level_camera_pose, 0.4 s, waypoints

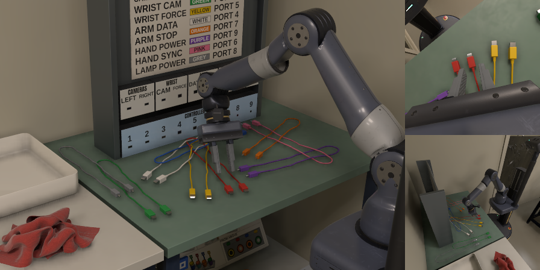R 76 739 1455, 16 87 -47, -95 0 -31, 28. Base. Camera 795, 1 40 91, 100 -2 0
R519685614516587453405500469028 B500500500

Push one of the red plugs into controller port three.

R521694609514589457405500470028
